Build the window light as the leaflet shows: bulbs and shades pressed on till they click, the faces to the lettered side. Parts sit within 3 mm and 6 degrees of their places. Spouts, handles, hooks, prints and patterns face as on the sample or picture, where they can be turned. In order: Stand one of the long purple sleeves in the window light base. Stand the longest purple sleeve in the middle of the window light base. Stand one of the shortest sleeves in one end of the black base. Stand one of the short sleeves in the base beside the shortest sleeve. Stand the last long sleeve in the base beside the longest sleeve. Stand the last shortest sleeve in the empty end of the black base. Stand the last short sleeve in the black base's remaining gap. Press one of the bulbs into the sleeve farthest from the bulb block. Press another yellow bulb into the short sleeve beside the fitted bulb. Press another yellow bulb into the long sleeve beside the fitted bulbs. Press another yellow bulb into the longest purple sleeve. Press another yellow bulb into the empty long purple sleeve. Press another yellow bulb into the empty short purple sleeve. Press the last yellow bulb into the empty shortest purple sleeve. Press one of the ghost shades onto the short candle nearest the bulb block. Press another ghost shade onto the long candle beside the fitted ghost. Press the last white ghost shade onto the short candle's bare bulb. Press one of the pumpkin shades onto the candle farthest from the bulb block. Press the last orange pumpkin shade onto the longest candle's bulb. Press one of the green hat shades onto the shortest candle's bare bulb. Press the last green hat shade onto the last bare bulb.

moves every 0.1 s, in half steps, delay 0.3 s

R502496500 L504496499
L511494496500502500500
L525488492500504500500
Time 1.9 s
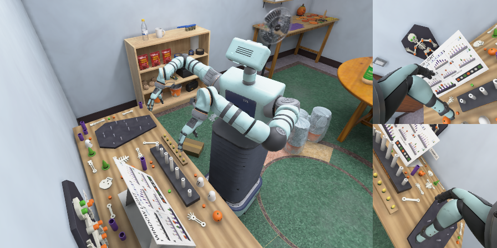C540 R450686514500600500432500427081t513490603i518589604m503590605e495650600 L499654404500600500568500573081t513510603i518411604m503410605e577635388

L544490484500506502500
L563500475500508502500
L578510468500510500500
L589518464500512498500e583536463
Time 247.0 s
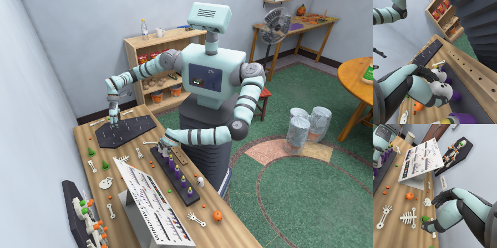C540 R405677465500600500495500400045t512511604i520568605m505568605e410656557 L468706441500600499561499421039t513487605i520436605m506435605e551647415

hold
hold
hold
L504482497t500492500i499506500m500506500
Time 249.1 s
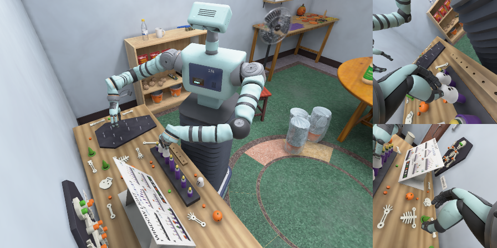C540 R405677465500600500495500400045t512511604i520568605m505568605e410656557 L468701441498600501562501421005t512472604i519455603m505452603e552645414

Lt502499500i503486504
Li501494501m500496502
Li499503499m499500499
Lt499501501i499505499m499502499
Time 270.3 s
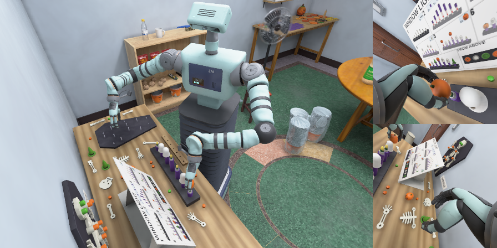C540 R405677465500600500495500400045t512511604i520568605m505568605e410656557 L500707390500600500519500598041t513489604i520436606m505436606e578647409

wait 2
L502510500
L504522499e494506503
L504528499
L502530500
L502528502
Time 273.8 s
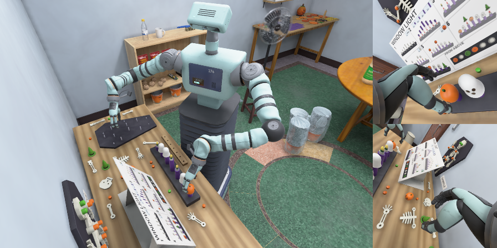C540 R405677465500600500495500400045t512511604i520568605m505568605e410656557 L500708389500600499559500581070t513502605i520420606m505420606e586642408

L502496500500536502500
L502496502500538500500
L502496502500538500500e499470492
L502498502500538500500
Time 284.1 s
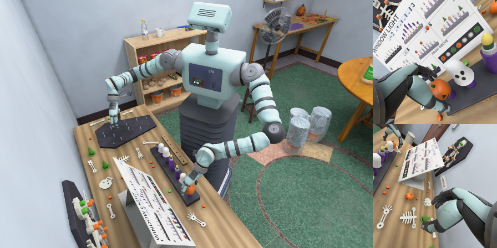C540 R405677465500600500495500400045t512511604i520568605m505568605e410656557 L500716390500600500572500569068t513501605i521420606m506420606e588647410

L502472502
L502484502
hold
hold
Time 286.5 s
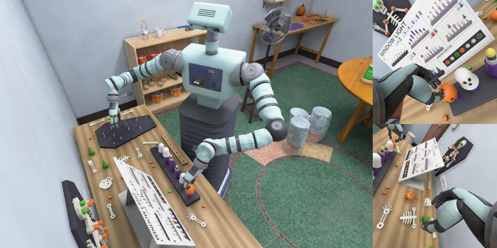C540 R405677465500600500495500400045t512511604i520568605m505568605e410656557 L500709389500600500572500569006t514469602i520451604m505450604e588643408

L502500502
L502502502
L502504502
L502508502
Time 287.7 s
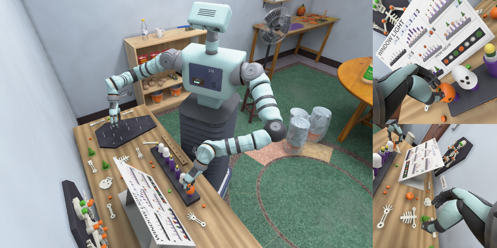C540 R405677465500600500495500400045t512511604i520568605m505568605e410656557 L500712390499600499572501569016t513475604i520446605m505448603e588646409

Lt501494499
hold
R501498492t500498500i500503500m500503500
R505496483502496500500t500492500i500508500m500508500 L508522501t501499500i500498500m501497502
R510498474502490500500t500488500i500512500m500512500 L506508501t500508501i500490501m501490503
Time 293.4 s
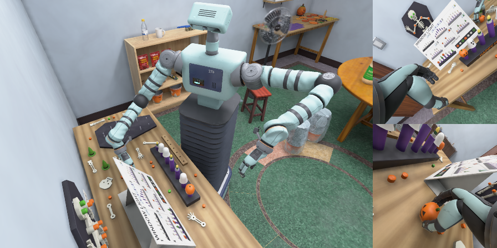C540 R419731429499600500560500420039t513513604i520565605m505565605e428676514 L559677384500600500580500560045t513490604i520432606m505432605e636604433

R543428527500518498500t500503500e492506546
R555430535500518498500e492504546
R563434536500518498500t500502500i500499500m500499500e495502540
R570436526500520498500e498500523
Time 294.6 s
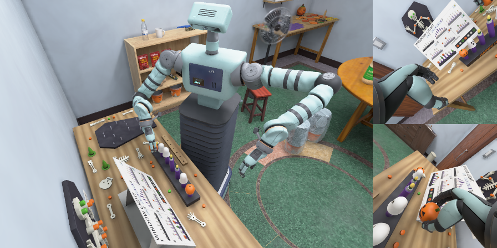C540 R458691433500600500523500403040t512512605i520565606m505565605e427677518 L559677384500600500580500560045t513490604i520432606m505432605e636604433

R561498487500514500500
R535514494498508498500
R512522500498504498500
R503516504
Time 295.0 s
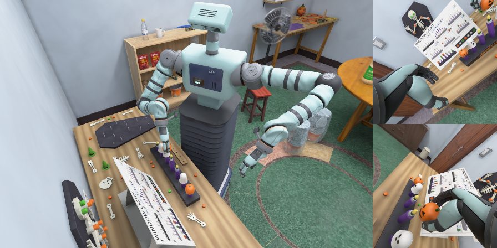C540 R475688428500600500511500401040t512512605i520565606m505565605e436678506 L559677384500600500580500560045t513490604i520432606m505432605e636604433

R499504504500500500500
hold
hold
hold
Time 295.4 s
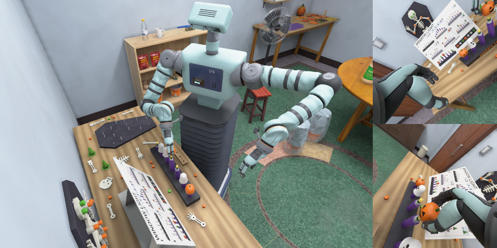C540 R476692428500600500509500400040t512512605i520565606m505565605e438680507 L559677384500600500580500560045t513490604i520432606m505432605e636604433

hold
hold
R496496503
hold
hold
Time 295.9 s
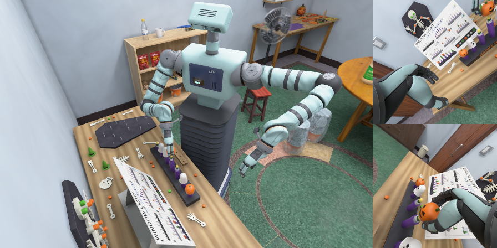C540 R476692428500600500509500400040t512512605i520565606m505565605e438680507 L559677384500600500580500560045t513490604i520432606m505432605e636604433

hold
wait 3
R501510504
R501522506500502500500
R499530506
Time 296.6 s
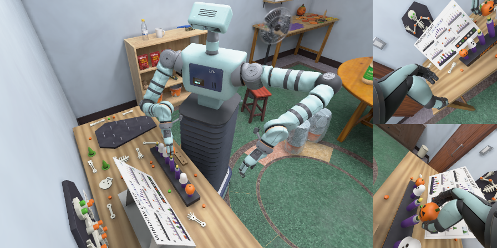C540 R476692428500600500509500400040t512512605i520565606m505565605e438680507 L559677384500600500580500560045t513490604i520432606m505432605e636604433

R499532504
R498528502
R498522502
R498516502
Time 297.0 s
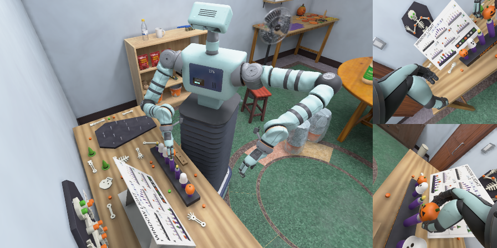C540 R476698428500600500508500400040t512512605i520565606m505565605e438682510 L559677384500600500580500560045t513490604i520432606m505432605e636604433

R500510502
R501504504
hold
hold
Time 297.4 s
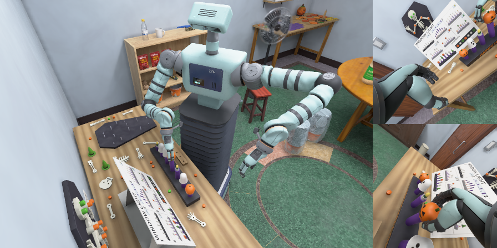C540 R476703428500600500508500400040t512512605i520565606m505565605e439683512 L559677384500600500580500560045t513490604i520432606m505432605e636604433

Rt501501500m500499500
Ri500499500
R501496504t500499500i500501500m500501500
Rt500498500i500502500
Rt500497500i500502500m500502500
R498496502t500497500i500503500m500503500
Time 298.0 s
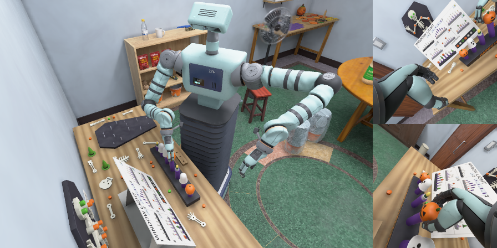C540 R476703428500600500508500400041t512512605i520566606m505566606e439683512 L559677384500600500580500560045t513490604i520432606m505432605e636604433

R498490502t500497500i500504500m500504500
R498484502
R498480502
R498480502
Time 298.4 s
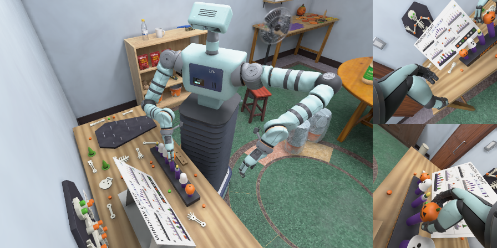C540 R476702428500600500508500400047t512509605i521569606m505569606e439683512 L559677384500600500580500560045t513490604i520432606m505432605e636604433

R500486502t501500500
hold
hold
hold
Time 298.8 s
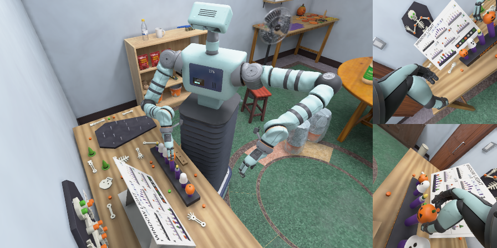C540 R476699428500600500508500400050t512508605i521571606m505571606e438682511 L559677384500600500580500560045t513490604i520432606m505432605e636604433

R498486502t500505500i499495500m500494500
R500476500t500511500i499489500m500489500
R500478500t500511500i500488500m500488500
R500484500t500511500i500488500m500488500
Rt500506500i500494500m500494500
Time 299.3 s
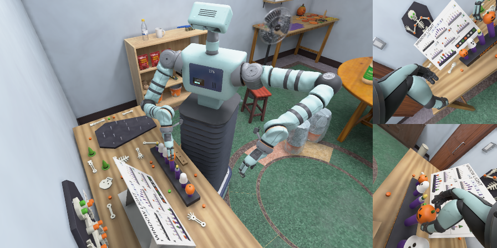C540 R476697428500600500508500400045t513510605i520569606m505568606e438682509 L559677384500600500580500560045t513490604i520432606m505432605e636604433

Ri500495500m500495500
R499500504t500500499m500498499
R499502504t501512497i499492498m500493497
R498504502t500502500i500499500m500499500
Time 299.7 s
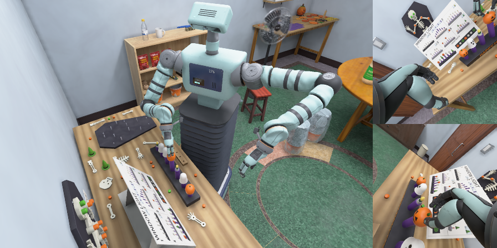C540 R476695428500600500508500400022t513522605i520556606m505555606e438681508 L559677384500600500580500560045t513490604i520432606m505432605e636604433

R498506502t500507499i499496499m500496499
R499510504t499497501i501503500m500503501
R499514504
R499520504
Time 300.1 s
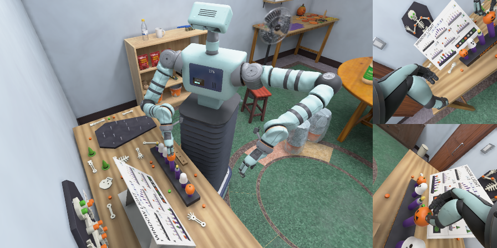C540 R476696428500600500508500400012t513527604i520551605m505551605e438681509 L559677384500600500580500560045t513490604i520432606m505432605e636604433

R497526505i500502501m501504503
R497530505t500501500m501505502
R497534505t501506499i499498500m500502502
Rm500501502
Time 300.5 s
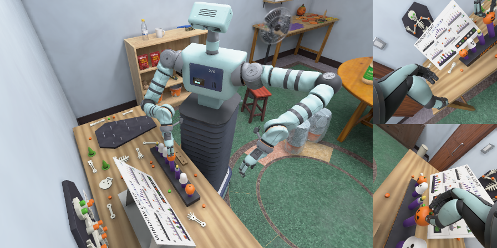C540 R476697428500600499508499400014t512525604i520553605m505550602e438682510 L560677384500600500580500560045t513490604i520432606m505432605e636605432

R496534503
hold
hold
R496522501t501503500i500499499m500502503
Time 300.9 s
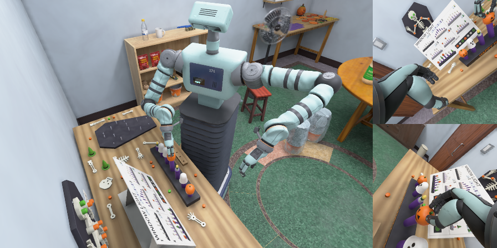C540 R476697429500600499508499400014t512526603i520555606m505552602e438682510 L560677385499600500580500560045t513490604i520432606m505432605e636605432

R496508503t500493501i500507500m501510504
R498488502t500482501i500517500m501520504
R494470503t500477501i500519500m500523503
R475466506500504500500m500518501
R449478511500506500500m500507500
R427496513498508500500m500502500
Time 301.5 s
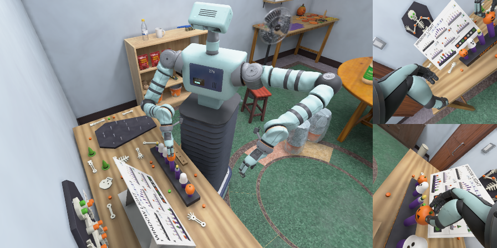C540 R476696428500600500508500400035t512517605i520565606m506564606e438681509 L559677384500600501580500560045t513490604i520432606m505432605e636605432

R411510514500508500500
R405518513500510500500
R405520513500510500500
R405522513500510502500e479494540
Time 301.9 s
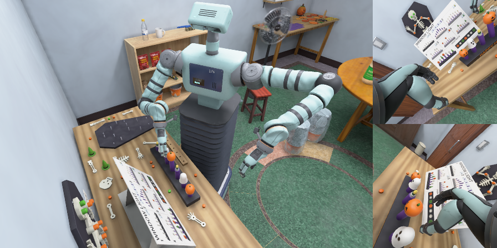C540 R464693430500600500503500400058t512504605i520574605m505575606e431679515 L559677384500600500580500560045t513490604i520432606m505432605e636604433

R407520512500510502500
R407520514500510500500
R407522512498510500500
R405522513498510500500
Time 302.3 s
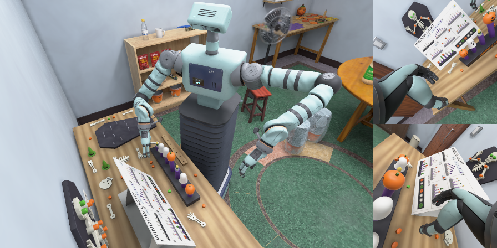C540 R442698432500600500496500400059t512504605i520575605m505575606e425677524 L559677384500600500580500560045t513490604i520432606m505432605e636604433

R405520513500510502500
R407522512500510502500
R407522512500510500500
R407520512500510500500
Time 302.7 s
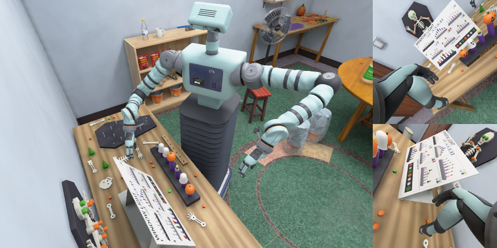C540 R421703435500600500489500401059t512504605i520575605m505575606e421674530 L559677384500600500580500560045t513490604i520432606m505432605e636604433

R407520512498510502500e493492497
R409522514498508502500e494494491
R413522513500508500500
R424524509500510502500
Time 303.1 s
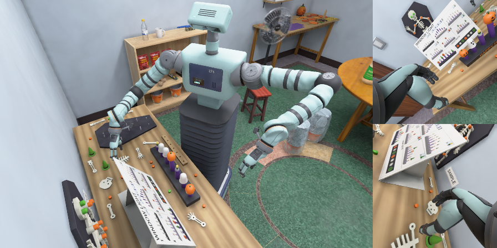C540 R400708437501600500481500402059t512504605i520575605m505575606e418671531 L559677384500600500580500560045t513490604i520432606m505432605e636604433

R441528508500508502500
R467530506
R486528502500502502500
R498514500
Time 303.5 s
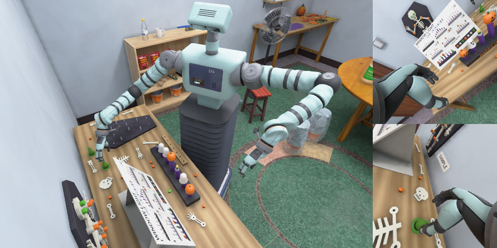C540 R382714439500600500475500403059t512504605i520575605m505575606e417669528 L559677384500600500580500560045t513490604i520432606m505432605e636604433

R502502502
hold
hold
hold
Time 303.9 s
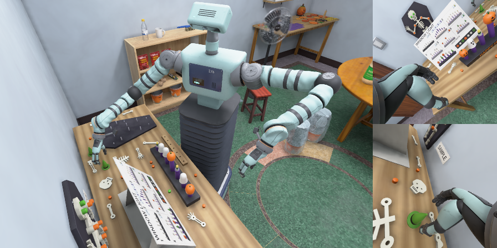C540 R379719439500600500474500404059t512504605i520575605m505575606e417670527 L559677384500600500580500560045t513490604i520432606m505432605e636604433

hold
hold
R502496500
hold
R502498502
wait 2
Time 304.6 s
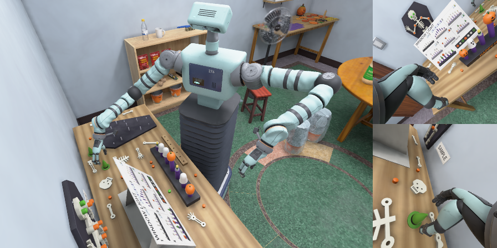C540 R379719439500600500474500404059t512504605i520575605m505575606e417670526 L559677384500600500580500560045t513490604i520432606m505432605e636604433

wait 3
R500516502t500505500i500494500m500494500
R498536502498500498500t500511500i500488500m500489500
R498548502t500511500i500488500m500488500
R500550502t500511500i500488500m500488500
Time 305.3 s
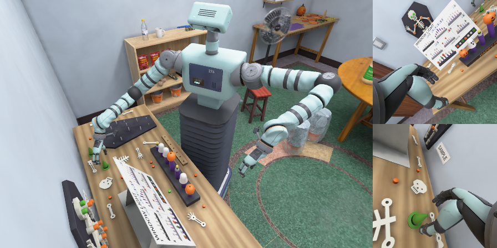C540 R379721439500600500474500404057t512504605i520574605m505574606e418670526 L559677384500600500580500560045t513490604i520432606m505432605e636604433

R502544502t500510500i500495500m500494500
R500534502t500503500i500496500m500495500
R500522502t500504500i500498500
R500512502t500502499i500497500m500497499
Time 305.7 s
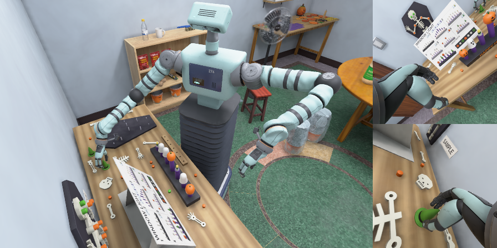C540 R379732439501600499474500404030t512517605i520559605m505560606e421672523 L559677384500600500580500560045t513490604i520432606m505432605e636604433

Rt501507498i500495499m500495498
Rt500501500i500499500m500499500
R500498502t500501500i500501500
Rm500501500
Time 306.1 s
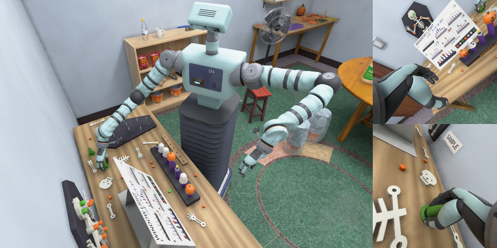C540 R379736439500600499474499404024t513520604i520556605m505557605e422673521 L559677384500600500580500560045t513490604i520432606m505432605e636604433

Rt500502500
hold
Rt500502500
Rm500499500
R500490502
R502474502502500502500
R509456505
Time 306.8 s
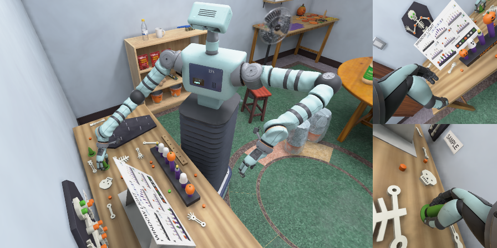C540 R379736439500600499474499404025t513521605i520558605m505558605e422673521 L559677384500600500580500560045t513490604i520432606m505432605e636604433

R520442511t500502500
R540440517
R563448525m500498500
R585458532
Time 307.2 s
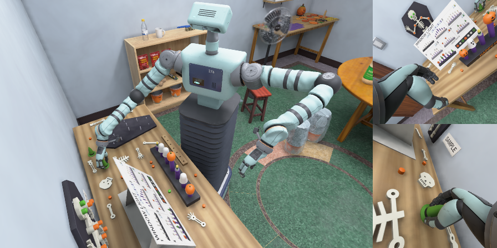C540 R380729440499600501474500404024t513521605i520558605m505558605e420672526 L559677384500600500580500560045t513490604i520432606m505432605e636604433

R593468534
R595472534
R593474534e526522542
R594476536
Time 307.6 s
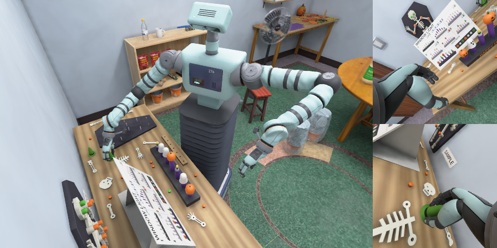C540 R395719445499600500474500404024t513521605i520558605m505558606e422675540 L559677384500600500580500560045t513490604i520432606m505432605e636604433

R596476536
R595474534
R595474534
R596474536t499502499m500498499
